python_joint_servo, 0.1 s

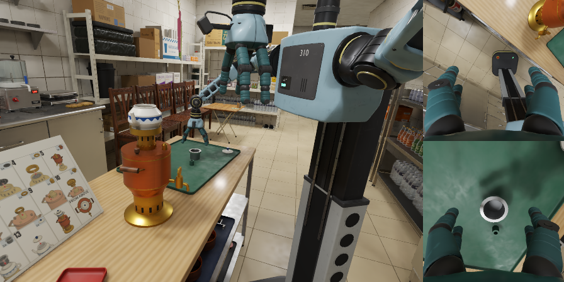R joints 57 92 -98 85 -84 49 13, 307 -581 108, 0 0 -100, -91 40 0, 112, tips 19 -66 131, 19 66 131, -19 66 131, -19 -66 131. L joints 124 59 -97 123 -64 99 -25, 362 194 464, 0 0 -100, 0 -100 0, 112, tips 19 66 131, 19 -66 131, -19 -66 131, -19 66 131. Torso joints 849. Base. Camera 532 629 510, -24 -92 -31, -97 24 5
right.servo_j([0.992, 1.613, -1.710, 1.476, -1.458, 0.858, 0.235])
right.gripper.move(0.112)
right.move_thumb(0.019, -0.066, 0.131)
right.move_index(0.019, 0.066, 0.131)
right.move_middle(-0.019, 0.066, 0.131)
right.move_ring(-0.019, -0.066, 0.131)
left.servo_j([2.156, 1.025, -1.694, 2.144, -1.109, 1.723, -0.434])
left.gripper.move(0.112)
left.move_thumb(0.019, 0.066, 0.131)
left.move_index(0.019, -0.066, 0.131)
left.move_middle(-0.019, -0.066, 0.131)
left.move_ring(-0.019, 0.066, 0.131)
torso.move(0.849)
base.move(0.000, 0.000, 0.000)

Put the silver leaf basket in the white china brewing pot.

right.servo_j([0.987, 1.603, -1.715, 1.468, -1.455, 0.847, 0.235])
right.gripper.move(0.098)
right.move_thumb(0.019, -0.053, 0.131)
right.move_index(0.019, 0.054, 0.131)
right.move_middle(-0.019, 0.054, 0.131)
right.move_ring(-0.019, -0.054, 0.131)
